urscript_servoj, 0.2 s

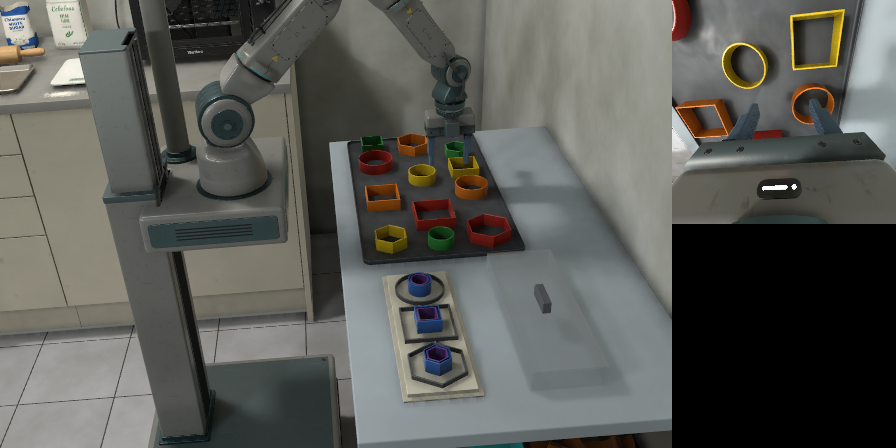R joints -9 41 8 103 -9 37 113, 554 136 84, -1 -1 -100, 100 0 -1, 70. Torso joints 551. Base. Camera 255 -1524 949, 1 85 -52, 100 -5 -6
servoj([-0.1644, 0.7082, 0.1420, 1.7998, -0.1613, 0.6531, 1.9725])
rq_move(92)
set_torso([0.551])
set_base([0.000, 0.000, 0.0000])

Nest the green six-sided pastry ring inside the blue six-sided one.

servoj([-0.2660, 0.7720, 0.1325, 1.6649, -0.1451, 0.7197, 2.0414])
set_base([0.000, 0.000, -0.0002])
